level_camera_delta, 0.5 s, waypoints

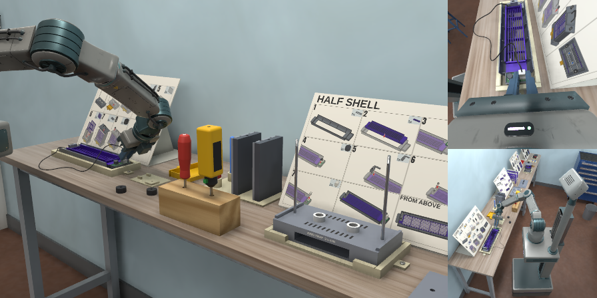R -305 391 1383, -54 67 51, 68 0 73, 13. Base. Camera 442, 0 26 97, 100 1 0

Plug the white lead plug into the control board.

R500506500499500499487 B500500500
